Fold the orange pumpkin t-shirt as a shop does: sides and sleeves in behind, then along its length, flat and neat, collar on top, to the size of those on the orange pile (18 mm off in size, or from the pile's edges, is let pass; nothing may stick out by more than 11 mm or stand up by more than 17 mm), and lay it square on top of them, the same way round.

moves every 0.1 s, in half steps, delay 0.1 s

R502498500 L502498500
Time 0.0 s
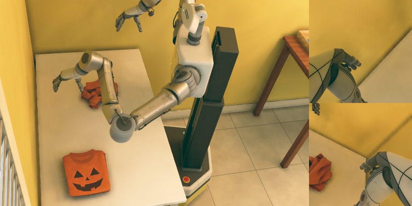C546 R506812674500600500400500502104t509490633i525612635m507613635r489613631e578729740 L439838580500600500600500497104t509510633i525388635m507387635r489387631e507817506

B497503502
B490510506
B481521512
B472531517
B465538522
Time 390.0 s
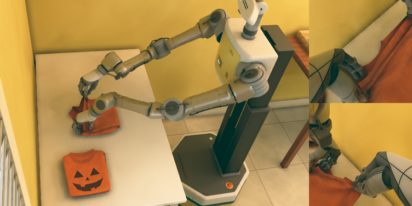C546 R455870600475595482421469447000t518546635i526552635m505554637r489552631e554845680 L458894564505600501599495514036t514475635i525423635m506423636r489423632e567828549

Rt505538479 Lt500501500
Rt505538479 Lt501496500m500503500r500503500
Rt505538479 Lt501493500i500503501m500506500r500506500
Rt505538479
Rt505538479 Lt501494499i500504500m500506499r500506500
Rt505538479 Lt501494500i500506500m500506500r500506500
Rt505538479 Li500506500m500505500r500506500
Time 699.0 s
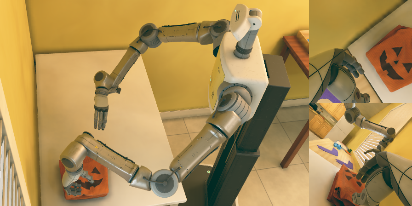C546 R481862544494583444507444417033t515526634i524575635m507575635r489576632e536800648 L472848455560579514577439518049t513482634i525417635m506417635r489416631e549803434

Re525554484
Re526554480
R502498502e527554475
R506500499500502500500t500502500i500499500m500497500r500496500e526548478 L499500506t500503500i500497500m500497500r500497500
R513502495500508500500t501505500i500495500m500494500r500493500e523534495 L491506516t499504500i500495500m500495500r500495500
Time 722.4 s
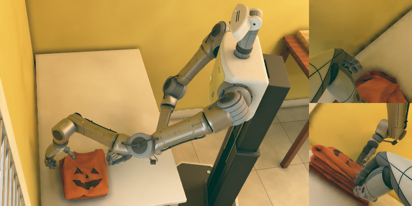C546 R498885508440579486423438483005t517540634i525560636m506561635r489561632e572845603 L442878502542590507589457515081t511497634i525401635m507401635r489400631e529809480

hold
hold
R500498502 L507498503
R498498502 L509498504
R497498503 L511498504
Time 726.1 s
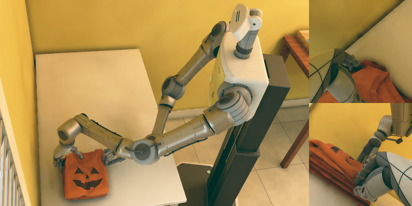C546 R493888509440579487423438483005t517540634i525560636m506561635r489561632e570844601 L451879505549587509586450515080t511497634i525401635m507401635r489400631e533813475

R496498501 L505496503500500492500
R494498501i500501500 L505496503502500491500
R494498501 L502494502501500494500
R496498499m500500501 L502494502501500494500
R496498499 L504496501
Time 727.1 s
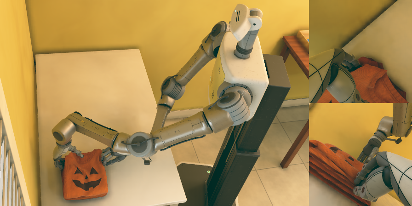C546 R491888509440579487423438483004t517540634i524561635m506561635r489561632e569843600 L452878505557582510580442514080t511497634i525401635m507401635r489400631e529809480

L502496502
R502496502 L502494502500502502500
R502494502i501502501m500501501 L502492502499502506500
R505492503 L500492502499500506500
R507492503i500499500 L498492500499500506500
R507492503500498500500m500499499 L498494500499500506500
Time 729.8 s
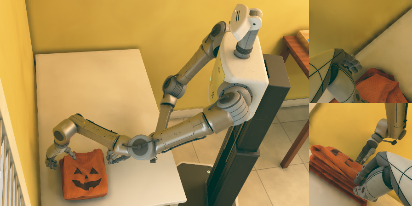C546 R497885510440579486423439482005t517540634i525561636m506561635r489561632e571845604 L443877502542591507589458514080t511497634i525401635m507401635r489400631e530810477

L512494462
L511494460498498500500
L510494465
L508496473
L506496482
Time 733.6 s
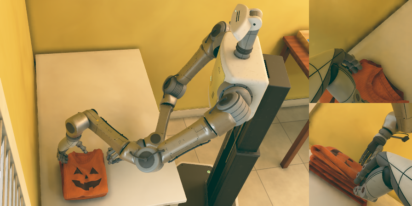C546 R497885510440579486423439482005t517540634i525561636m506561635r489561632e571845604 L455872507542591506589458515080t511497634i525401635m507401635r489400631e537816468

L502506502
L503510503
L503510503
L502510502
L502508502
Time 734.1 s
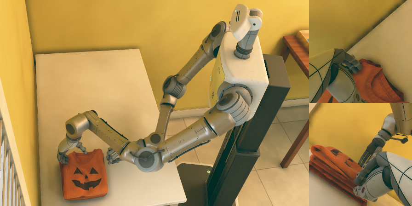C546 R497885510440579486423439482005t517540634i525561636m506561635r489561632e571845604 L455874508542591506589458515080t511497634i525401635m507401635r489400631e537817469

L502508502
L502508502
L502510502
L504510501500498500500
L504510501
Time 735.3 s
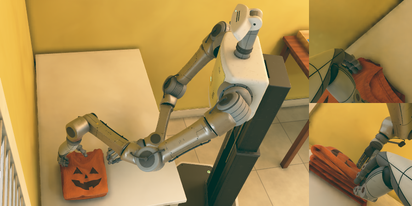C546 R497885510440579486423439482005t517540634i525561636m506561635r489561632e571845604 L455879508542591507589458515080t511497634i525401635m506402635r489400631e538818470

L502500502502500500500
Lm500497500r500500499
L504496501500500500500
L504490501i501499499
L502482502m500497500
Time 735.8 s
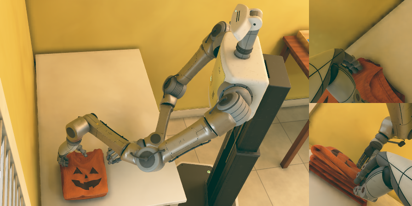C546 R497885510440579486423439482005t517540634i525561636m506561635r489561632e571845604 L455879508541591507589458515080t511497634i525401636m506401635r489401631e538818470

L502474502
L502468502
L502468502i499500500m500501500
L502468502m500502500e490482494
L502468502
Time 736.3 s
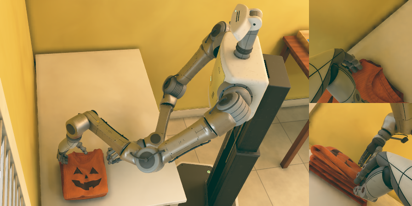C546 R497885510440579486423439482005t517540634i525561636m506561635r489561632e571845604 L455873508541591507590458515082t511497634i525401635m507399635r489400631e537817468

L502470502
L502472502
L502476502
L502482502
L502488502
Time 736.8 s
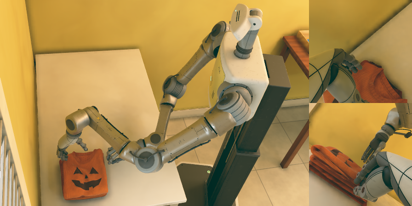C546 R497885510440579486423439482005t517540634i525561636m506561635r489561632e571845604 L455866508541591507589458515081t511497634i524401635m506400635r489400631e536814466

hold
hold
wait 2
L504498491
L509496477
L513496460
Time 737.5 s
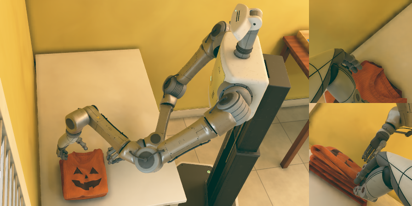C546 R497885510440579486423439482005t517540634i525561636m506561635r489561632e571845604 L455865507542591507589458515081t511497634i524401635m506400635r489400631e536814466

L515494449
L515494449
L513496456
L511496467
L509496475
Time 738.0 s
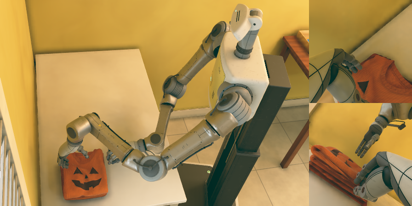C546 R497885509440579486423439482005t517540634i525561636m506561635r489561632e571845604 L458864495541591507589458515081t511497634i524401635m506400635r489400631e541815457

L506496488
hold
hold
L502512508
L500526510
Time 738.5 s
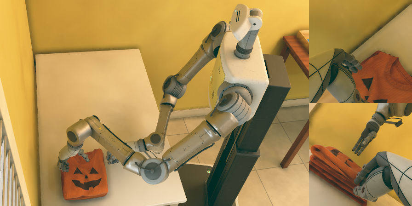C546 R497885510440579486423439482005t517540634i525561636m506561635r489561632e571845604 L459864491542591507589458515081t511497634i524401635m506400635r489400631e542815455

L501532512
L501530512
L502518508
hold
L502498502500500500500
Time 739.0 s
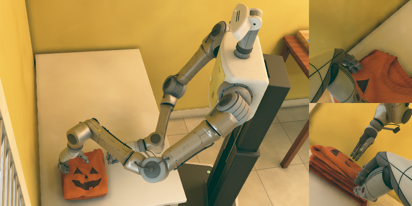C546 R497885510440579486423439482005t517540634i525561636m506561635r489561632e571845604 L459871493542591507589458515081t511497634i524401635m506400635r489400631e542817458

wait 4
L503500503
L503504503
L504508501
L504510501
L502510502
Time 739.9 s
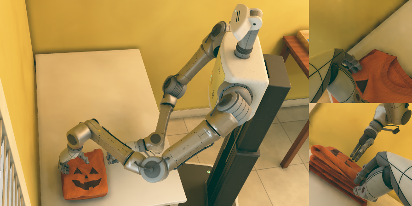C546 R497885510440579486423439482005t517540634i525561636m506561635r489561632e571845604 L459872494542590507589457515081t511497634i524401635m506400635r489400631e542817458

L502508502
L502508502
L502508502498502500500
L502508502
L502508502
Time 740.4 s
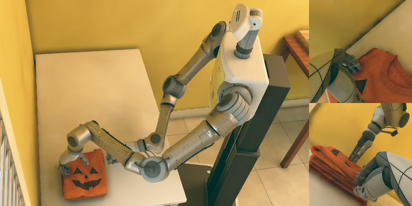C546 R497885510440579486423439482005t517540634i525561636m506561635r489561632e571845604 L459876494542590507589457515081t511497634i524401635m506400635r489400631e543818459

L502510502
L502510502
L502506502
L502502502
Li501500500
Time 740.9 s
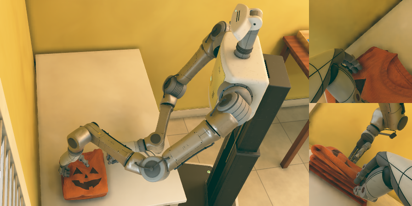C546 R497885510440579486423439482005t517540634i525561636m506561635r489561632e571845604 L459878494542591506589458515080t511497634i524401635m506401635r489400631e543819460

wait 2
L502492502
L502482502i500499501
L502472502
L502464502500498500500
L502460502
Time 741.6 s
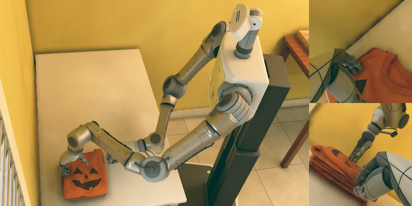C546 R497885510440579486423439482005t517540634i525561636m506561635r489561632e571845604 L459875493542591506589458515081t511497634i525400636m507401635r489400631e543818459

L502460502i500500499
L502464502
L502468502
L500474502502500500500e491486496
L501480504e491488496
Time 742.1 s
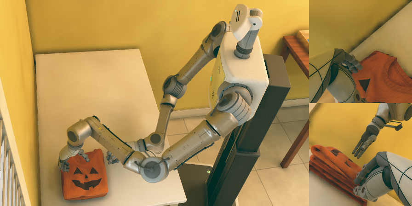C546 R497885510440579486423439482005t517540634i525561636m506561635r489561632e571845604 L459866493542591507589458515081t511497634i525401635m507401635r489400631e542816457

L502488502
hold
hold
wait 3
L500498502
hold
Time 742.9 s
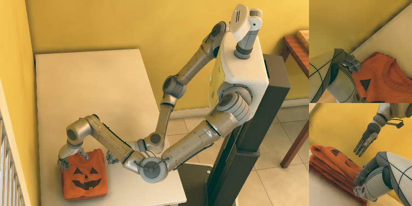C546 R497885510440579486423439482005t517540634i525561636m506561635r489561632e571845604 L459864493542591508589458515081t511497634i525401635m507401635r489400631e541815456

hold
hold
L506498490
L511496475
L513494458
L515494447
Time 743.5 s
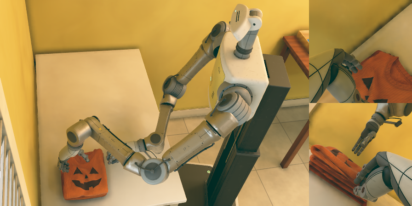C546 R497885510440579486423439482005t517540634i525561636m506561635r489561632e571845604 L459864490542591508589458515081t511497634i525401635m507401635r489400631e542815454

L516496445
L515494449498500500500
L512494462
L509496475
L506496488
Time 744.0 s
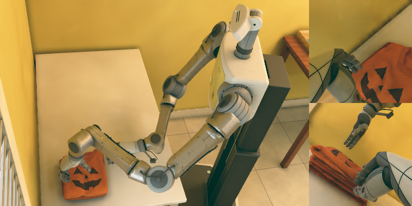C546 R497885510440579486423439482005t517540634i525561636m506561635r489561632e571845604 L462863477541591507589458515081t511497634i525401635m507401635r489400631e547814446

hold
hold
hold
L515506501
L525514501
L531516499
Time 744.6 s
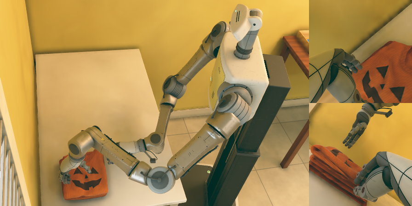C546 R497885510440579486423439482005t517540634i525561636m506561635r489561632e571845604 L463864476542591507589458515081t511497634i525400635m507401635r489400631e548814444

L529516500
L529516502
L527516502
L519508502
L509502502
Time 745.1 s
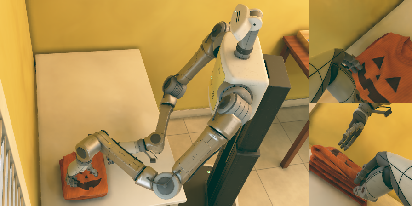C546 R497885510440579486423439482005t517540634i525561636m506561635r489561632e571845604 L471869476541591507589458515081t511497634i525400635m507401635r489400631e554818441

hold
hold
hold
L502502502
L502506502
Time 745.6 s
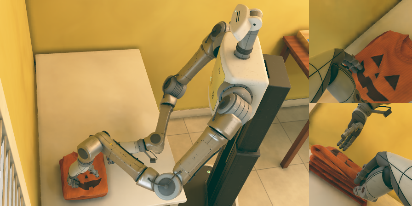C546 R497885510440579486423439482005t517540634i525561636m506561635r489561632e571845604 L471869476542591507589458515081t511497634i525400635m507401635r489400631e555818441

L502510502
L502510502
L502510502
L502508502
L502508502
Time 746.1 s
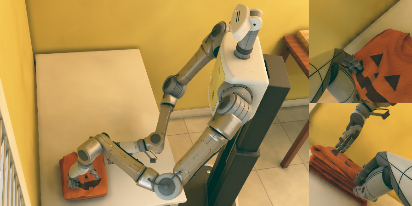C546 R497885510440579486423439482005t517540634i525561636m506561635r489561632e571845604 L471872476542591507589458515081t511497634i525400635m507401635r489400631e555819442

L502508502500500500500
L502510502
L502510502
L502510502
L502508502
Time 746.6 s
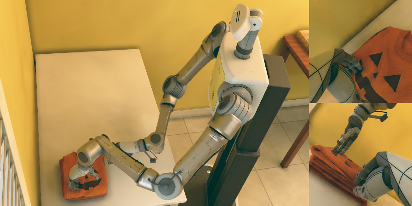C546 R497885510440579486423439482005t517540634i525561636m506561635r489561632e571845604 L471876476542591507589458515081t511497634i525401635m507401635r489400631e556820442

L502508502
L502510502
hold
L502502502
hold
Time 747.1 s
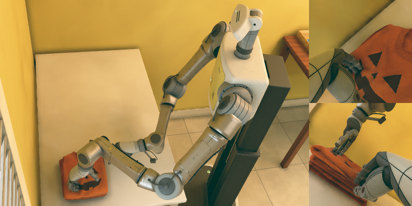C546 R497885510440579486423439482005t517540634i525561636m506561635r489561632e571845604 L471878475542591507589458515080t511497634i525401635m507401635r489400631e556821443

Li499500501
hold
L503496503
L503488503
L502478502
L502468502i500500499
L502462502
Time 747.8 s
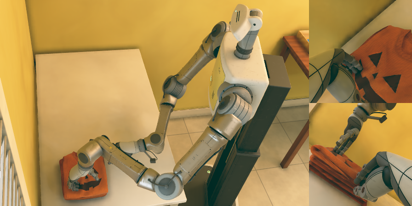C546 R497885510440579486423439482005t517540634i525561636m506561635r489561632e571845604 L471876476542591507589458515080t511497634i524401636m507401635r489400631e556821443

L502462502
L502466502
L502474502
L501484504
L500492502
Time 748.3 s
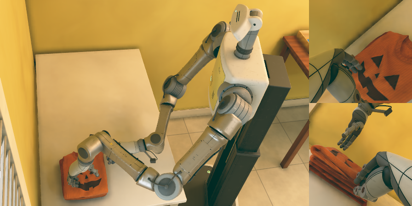C546 R497885510440579486423439482005t517540634i525561636m506561635r489561632e571845604 L471868476542591507589458515080t511497634i524401635m507401635r489400631e555818441

L502496502
hold
L502498502502500500500
hold
hold
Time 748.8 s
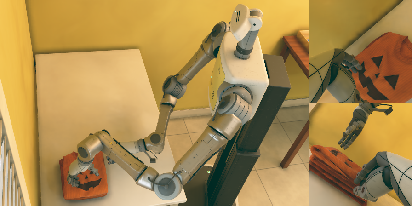C546 R497885510440579486423439482005t517540634i525561636m506561635r489561632e571845604 L471867476542590507589457515080t511497634i524401635m507401635r489400631e555818441

L500496518
L500496535498500500500e485498516
L497496550
L497496558
L500500555
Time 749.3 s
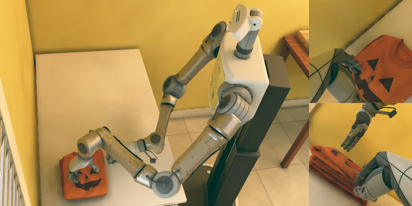C546 R497885510440579486423439482005t517540634i525561636m506561635r489561632e571845604 L471867481542590507589457515080t511497634i524401635m507401635r489400631e553818444

L502506545
L503512530
L505516521
L505512511
L503504505
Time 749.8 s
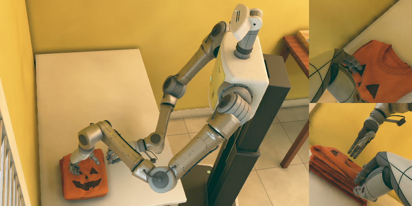C546 R497885510440579486423439482005t517540634i525561636m506561635r489561632e571845604 L471869492542590507589457515080t511497634i524401635m507401635r489400631e550821449

hold
hold
hold
L502502502
L502506502
L502510502
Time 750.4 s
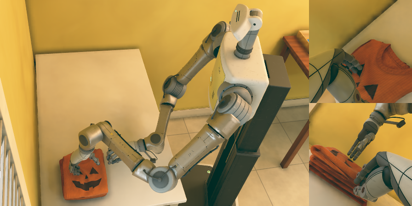C546 R497885510440579486423439482005t517540634i525561636m506561635r489561632e571845604 L471871492542590507589457515080t511497634i524401635m507401635r489400631e551821450

L500510502
L502510502
L502508502
L502508502498500502500
L502510502
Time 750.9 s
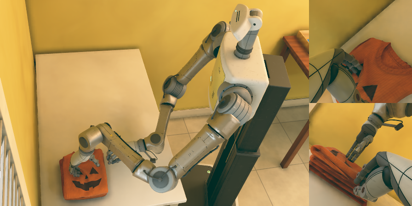C546 R497885510440579486423439482005t517540634i525561636m506561635r489561632e571845604 L471874492542590507589457515080t511497634i524401635m507401635r489400631e551822451

L502510502
L502510502
L502510502
L502510502
L502508502
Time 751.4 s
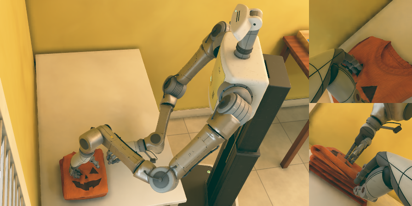C546 R497885510440579486423439482005t517540634i525561636m506561635r489561632e571845604 L471877492541591507590458515080t511497634i524401635m507401635r489400631e552823451

L502506502
hold
hold
L502488502
L502478502i501499501
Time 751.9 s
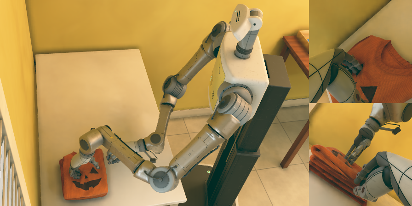C546 R497885510440579486423439482005t517540634i525561636m506561635r489561632e571845604 L471878492541591507590458515080t511497634i524401635m507401635r489400631e552824452

L502468502
L502462502
L500462502502500500500i500501500
L500468498
L493476489
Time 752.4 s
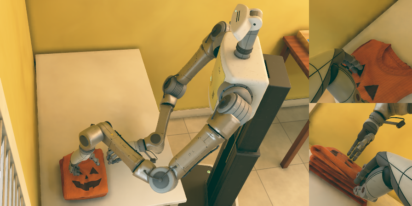C546 R497885510440579486423439482005t517540634i525561636m506561635r489561632e571845604 L471870492541591507590458515081t511497634i525401636m507401635r489400631e551822450

L487480480
L483484471
L482488467
L482496467
L483502471
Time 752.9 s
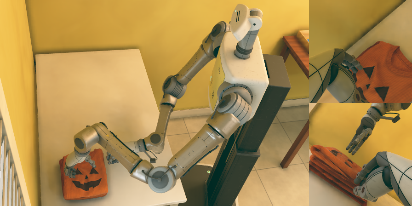C546 R497885510440579486423439482005t517540634i525561636m506561635r489561632e571845604 L466867485542591508589458515080t511497634i525401636m507401635r489400631e549818448

L486506476
L487510478
L490510484
L495508489
L499504494
